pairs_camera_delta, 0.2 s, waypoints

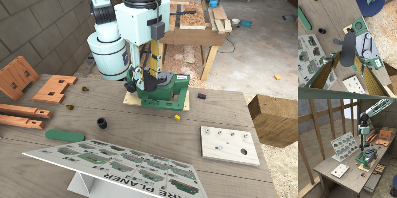R -6 -77 522, 3 65 76, 71 -55 44, 58. Camera 582, -4 -64 -77

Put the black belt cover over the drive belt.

position x=+29 y=-40 z=+23 rotation rx=+0.8 ry=-2.3 rz=-3.3 grip=-9
